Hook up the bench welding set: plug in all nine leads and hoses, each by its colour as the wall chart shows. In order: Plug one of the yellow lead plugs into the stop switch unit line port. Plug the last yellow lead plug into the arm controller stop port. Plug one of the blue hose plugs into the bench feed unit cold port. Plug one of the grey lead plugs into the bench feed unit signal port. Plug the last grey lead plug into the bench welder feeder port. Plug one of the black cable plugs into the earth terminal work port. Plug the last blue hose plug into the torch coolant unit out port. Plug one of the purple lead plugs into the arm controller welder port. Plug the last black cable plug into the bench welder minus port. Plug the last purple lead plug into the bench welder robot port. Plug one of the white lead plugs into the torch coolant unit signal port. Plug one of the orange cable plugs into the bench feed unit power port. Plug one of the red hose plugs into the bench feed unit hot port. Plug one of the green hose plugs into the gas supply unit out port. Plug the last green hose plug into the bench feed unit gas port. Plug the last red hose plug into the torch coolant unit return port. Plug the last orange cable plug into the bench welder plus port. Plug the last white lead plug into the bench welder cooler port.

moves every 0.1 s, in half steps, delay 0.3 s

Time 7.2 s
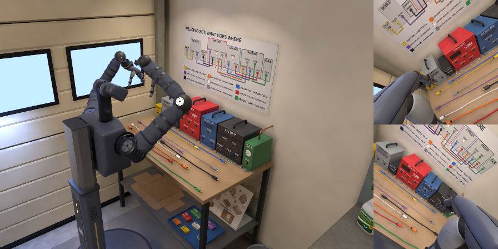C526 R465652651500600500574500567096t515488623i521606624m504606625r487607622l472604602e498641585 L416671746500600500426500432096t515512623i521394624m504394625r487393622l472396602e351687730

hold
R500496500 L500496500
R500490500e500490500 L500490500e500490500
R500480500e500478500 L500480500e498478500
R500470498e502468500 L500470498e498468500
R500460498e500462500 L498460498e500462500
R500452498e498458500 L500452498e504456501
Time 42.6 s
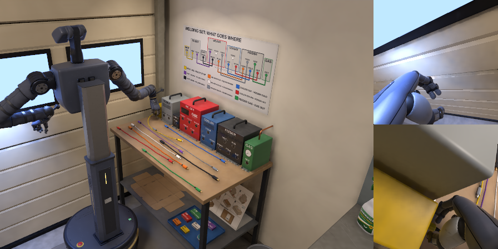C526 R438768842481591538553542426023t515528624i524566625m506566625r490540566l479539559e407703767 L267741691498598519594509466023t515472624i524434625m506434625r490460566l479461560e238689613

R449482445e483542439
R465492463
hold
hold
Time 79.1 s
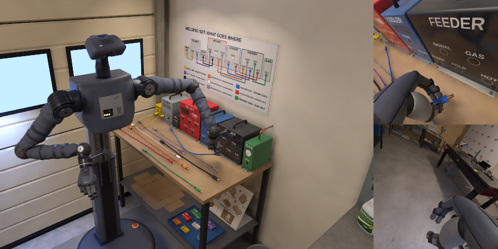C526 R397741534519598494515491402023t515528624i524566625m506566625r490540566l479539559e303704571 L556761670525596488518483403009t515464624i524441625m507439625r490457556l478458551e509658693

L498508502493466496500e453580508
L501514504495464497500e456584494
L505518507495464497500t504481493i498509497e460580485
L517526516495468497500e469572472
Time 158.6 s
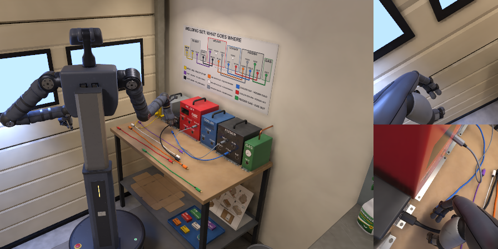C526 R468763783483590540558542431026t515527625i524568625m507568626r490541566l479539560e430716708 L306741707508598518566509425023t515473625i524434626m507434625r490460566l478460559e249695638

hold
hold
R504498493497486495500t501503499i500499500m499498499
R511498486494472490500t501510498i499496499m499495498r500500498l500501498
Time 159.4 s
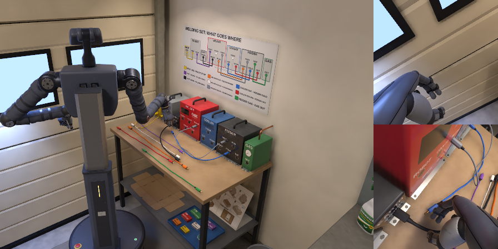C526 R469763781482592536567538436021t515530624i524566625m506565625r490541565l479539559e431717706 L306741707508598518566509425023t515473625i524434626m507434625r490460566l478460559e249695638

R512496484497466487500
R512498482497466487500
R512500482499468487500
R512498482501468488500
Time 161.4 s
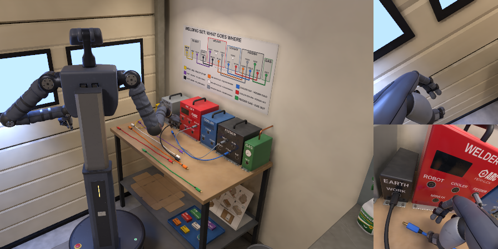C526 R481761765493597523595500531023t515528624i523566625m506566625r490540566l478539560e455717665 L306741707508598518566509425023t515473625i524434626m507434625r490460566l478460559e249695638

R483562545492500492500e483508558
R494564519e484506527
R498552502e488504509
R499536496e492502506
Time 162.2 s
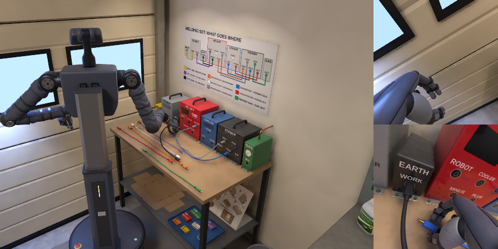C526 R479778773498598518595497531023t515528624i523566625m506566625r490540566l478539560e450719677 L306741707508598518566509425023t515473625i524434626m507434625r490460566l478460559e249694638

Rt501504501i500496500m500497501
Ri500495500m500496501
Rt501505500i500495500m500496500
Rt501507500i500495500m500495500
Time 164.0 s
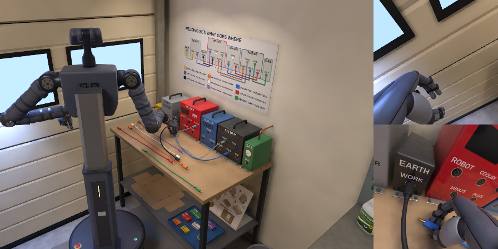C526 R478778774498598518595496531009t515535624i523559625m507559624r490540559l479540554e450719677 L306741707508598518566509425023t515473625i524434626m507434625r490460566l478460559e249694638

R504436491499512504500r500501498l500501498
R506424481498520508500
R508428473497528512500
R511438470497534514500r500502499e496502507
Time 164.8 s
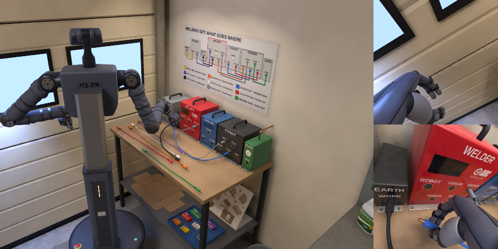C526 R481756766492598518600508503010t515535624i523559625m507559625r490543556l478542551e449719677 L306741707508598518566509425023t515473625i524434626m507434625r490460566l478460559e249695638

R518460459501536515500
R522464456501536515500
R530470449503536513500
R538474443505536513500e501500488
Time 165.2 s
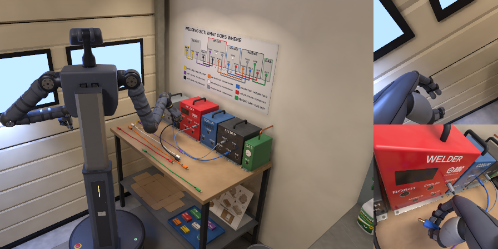C526 R484746758486597522595519476010t515535624i523559625m507559625r490543555l478542551e447720679 L306741707508598518566509425023t515473625i524434626m507434625r490460566l478460559e249695638

R548482433505534513500e504500481
R559492423506534512500e503500476
R564506418506532510500e501500469
R568518419506528510500e501500467
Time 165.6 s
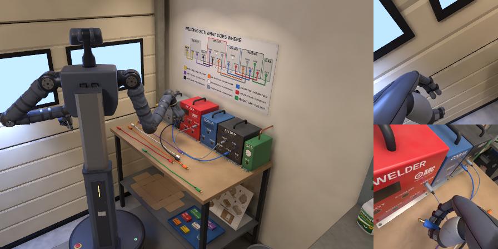C526 R492741746483594530583530453010t514535624i523559625m507560625r490543555l478542551e446720676 L306741707508598518566509425023t515473625i524434626m507434625r490460566l478460559e249695638

R570536428506526508500e502498474
R568554438505524507500
R559576458503518505500
R550592479502514502500
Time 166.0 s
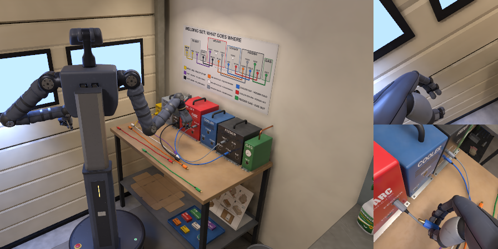C526 R507745729484591539568539438010t514535624i523559625m507560625r490543555l478542551e446720670 L306741707508598518566509425023t515473625i524434626m507434625r490460566l478460559e249695638

R539594492502510500500
R531584501502506498500
R518552504500504498500
hold
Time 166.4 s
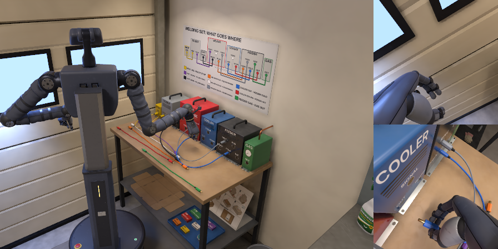C526 R518763722485589543559543431010t514535624i523559625m507560625r490543555l478542551e446720670 L306741707508598518566509425023t515473625i524434626m507434625r490460566l478460559e249695638

hold
hold
R521498515503504497500
R540498530505508495500e529490525
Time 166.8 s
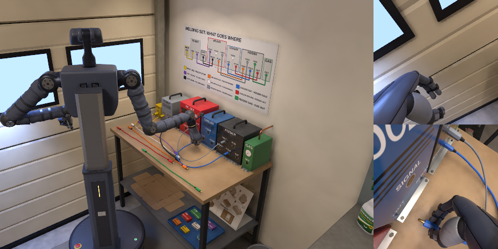C526 R521770723487589543558543431009t514535624i523559625m507560625r490543555l478542551e447720671 L306741707508598518566509425023t515473625i524434626m507434625r490460566l478460559e249695638

R538498529503506497500
R528500523
R517498514
R508498508
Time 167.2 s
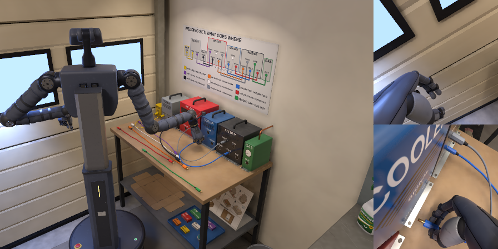C526 R527769727490588546556543429009t514535624i523559625m507560625r490543555l478542551e451718675 L306741707508598518566509425023t515473625i524434626m507434625r490460566l478460559e249695638

R505498505
R506498508
R510500509
R509500506
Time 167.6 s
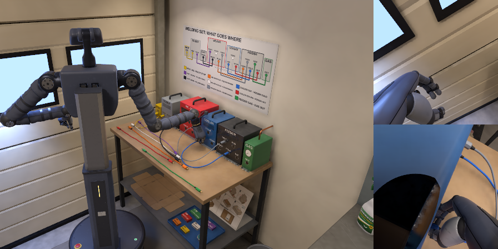C526 R530769730491588546556542429009t514535624i523559625m507560625r490543555l478542551e454717678 L306741707508598518566509425023t515473625i524434626m507434625r490460566l478460559e249695638

R507498506
hold
R503500505502500498500t506520493i499491497
hold
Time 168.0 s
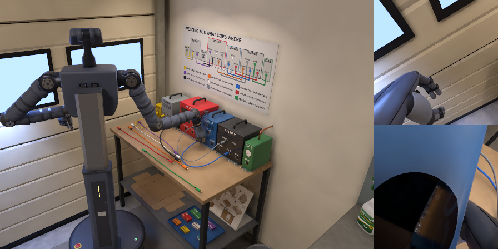C526 R531769731490589545556542429009t513535624i523558625m507560625r490543555l478542551e455716679 L306741707508598518566509425023t515473625i524434626m507434625r490460566l478460559e249695638

hold
R505498507t506524491i498489496m498488495
R506498510t508535483i497483493m498483492r500500501
R509496514t508537481i497482492m499482491
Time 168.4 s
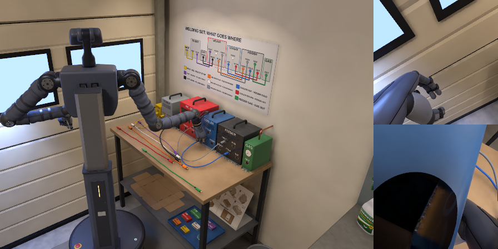C526 R531770731491588546556543429009t514535624i524558625m507560625r490543555l478542551e455717679 L306741707508598518566509425023t515473625i524434626m507434625r490460566l478460559e249695638

R511496517r499500500
R511498517
R512496521i496482492m496481490
R513494524
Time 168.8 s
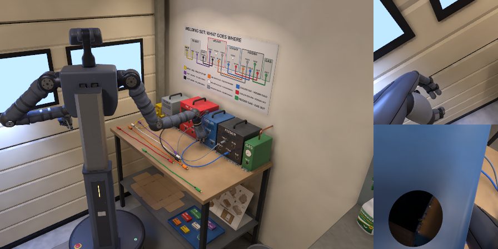C526 R532769732491589546556543429008t514535624i524558625m509559625r490543556l478542551e456716680 L306741707508598518566509425023t515473625i524434626m507434625r490460566l478460559e249695638

R515494526
R517496526t507537481m496483491
R517498526
hold
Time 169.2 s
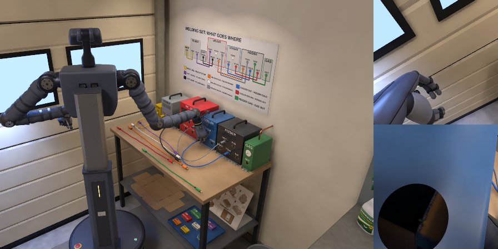C526 R533769733491589545556542429008t511536624i524558625m509559625r489543556l478541551e457715682 L306741707508598518565509425023t515473625i524434626m507434625r490460566l478460559e249695638

hold
hold
hold
R499502504t509532485i496485494m500484492
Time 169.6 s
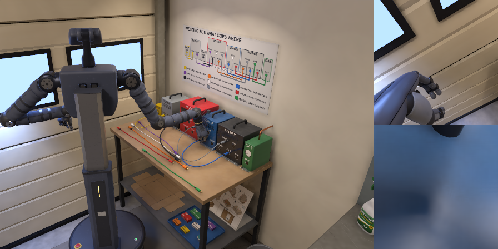C526 R534769733491589545556542428007t509536623i524558625m506560625r489543556l478541551e458715683 L306741707508598518566509425023t515473625i524434626m507434625r490460566l478460559e249695638

R492504492t509528488i497487495m500486493
R490506491t507526489i498488495m499487494
R492504492t506525490i498488496m498489495
R493504494t505523491i497489496
Rt504522491
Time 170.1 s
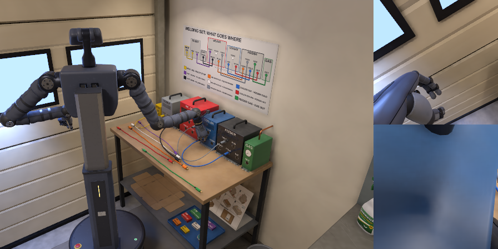C526 R533769733492588546556543429008t511536624i523558625m508560625r489543556l478541551e457716681 L306741707508598518566509425023t515473625i524434626m507434625r490460566l478460559e249695638

Rt503521492i498490496m499490495
Rt501510497i499495499m500495498
Rt500499500i501500500m500501500
Rt500499500i500502500m500502500
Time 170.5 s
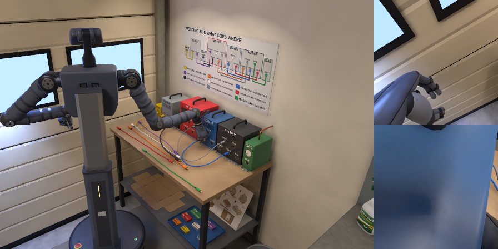C526 R533769733492588547557543430008t512536624i524558625m507560626r489543556l478541551e456716681 L306741707508598518566509425023t515473625i524434626m507434625r490460566l478460559e249695638

Rt500498500i500503500m500503500
Rt499498500i500504500m500504500
Rt500494500i500506500m500505500r500498502l500499502
Rt502495500m500503500r500498504l500499503
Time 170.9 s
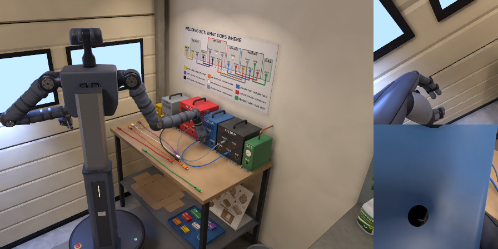C526 R533769732491588546557543430013t513533624i525560625m507562626r489543556l478541551e456716680 L306741707508598518566509425023t515473625i524434626m507434625r490460566l478460559e249695638

Rt502497500i499502500m500501500r500498507l501497504
Rt502500500l501499505
Rr500500502
Rr500500502l500501503
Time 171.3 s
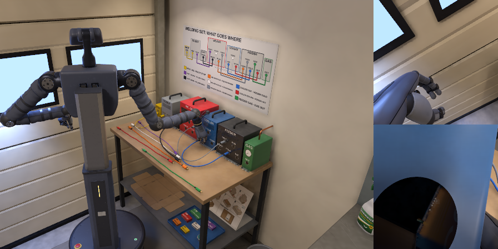C526 R533769732491588546557543429024t514527625i524566625m507566626r490541559l478540553e456716680 L306741707508598518566509425023t515473625i524434626m507434625r490460566l478460559e249695638

R500498502
R499492496r500500502
R499484487r500500502l501500501
R491476475
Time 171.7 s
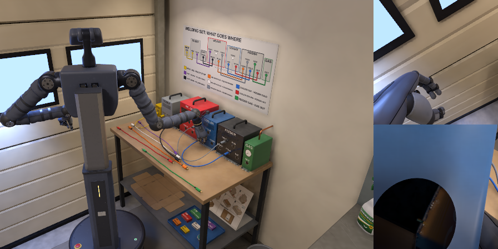C526 R532769732491588546557543429023t515528625i524565625m507566626r490541564l478540558e456716680 L306741707508598518566509425023t515473625i524434626m507434625r490460566l478460559e249695638

R477470464l501499501
R462474452
R447480443
R455488455e462512452
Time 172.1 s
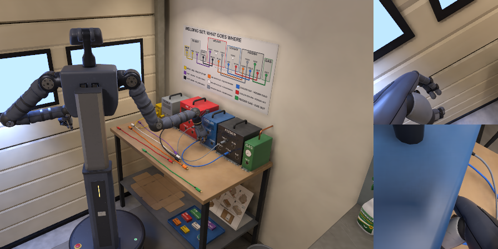C526 R531765728491588546557543429023t515528625i524565625m507566626r490540566l479540559e453717676 L306741707508598518566509425023t515473625i524434626m507434625r490460566l478460559e249695638

R480496479
R497502497
hold
hold
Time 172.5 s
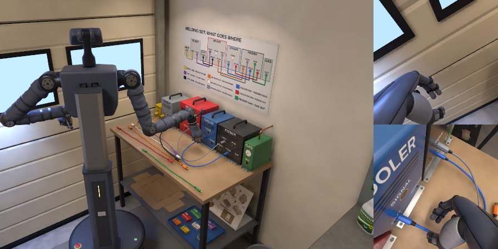C526 R522761718491588546557542429023t515528625i524565625m507566626r490540566l479539560e446720667 L306741707508598518566509425023t515473625i524434626m507434625r490460566l478460559e249695638

hold
R473490502497486497500
R446482504495472497500
R437482504493466494500
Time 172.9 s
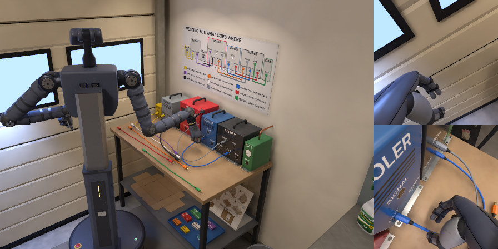C526 R522762718491588546557543430023t515528625i524565625m507566626r490540566l479539560e446720667 L306741707508598518566509425023t515473625i524434626m507434625r490460566l478460559e249695638

R437482506495466495500
R437482506495466495500
R439482507495466495500
R439482507495466495500e488490452
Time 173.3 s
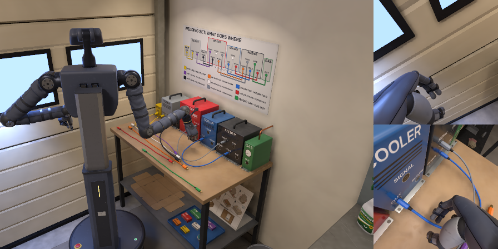C526 R511758719486591540571537441023t515528625i524565625m507566626r490540566l479539560e440721660 L306741707508598518566509425023t515473625i524434626m507434625r490460566l478460559e249695638

R437480506495466493500e510480437
R437480504497466493500e527472428
R444484504499468496500e533468436
R465490502498482498500e523478462
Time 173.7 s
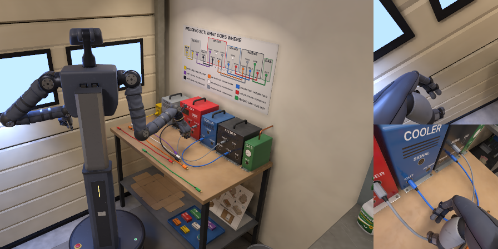C526 R497754720481593532586532460023t515528625i524565625m507566626r490540566l479539560e437718649 L306741707508598518566509425023t515473625i524434626m507434625r490460566l478460559e249695638

R489496504500494500500
R500500502
hold
hold
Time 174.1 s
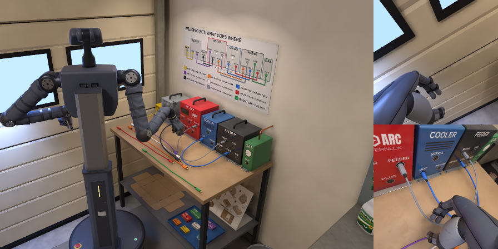C526 R487751721479594526593528475023t515528625i524565625m507566626r490540566l479539560e442714641 L306741707508598518566509425023t515473625i524434626m507434625r490460566l478460559e249695638

hold
hold
R502502500
hold
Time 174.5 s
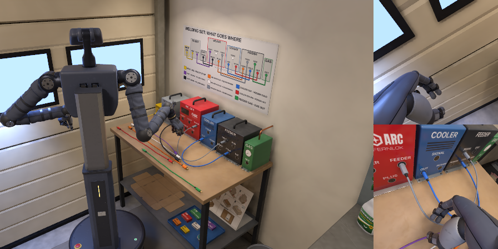C526 R487751721478594527593528476023t515528625i524565625m507566626r490540566l479539560e442714640 L306741707508598518566509425023t515473625i524434626m507434625r490460566l478460559e249695638

hold
hold
B500500502
B500500511
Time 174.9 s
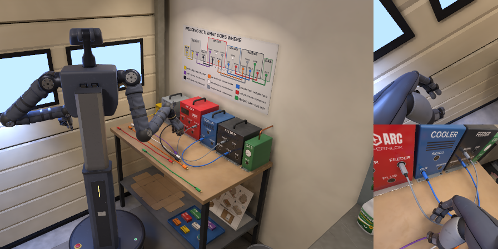C526 R487752721478594527593528476023t515528625i524565625m507566626r490540566l479539560e442714640 L306741707508598518566509425023t515473625i524434626m507434625r490460566l478460559e249695638

B500500527
B500500544
R498498502 L498500498 B500500555
B500500559
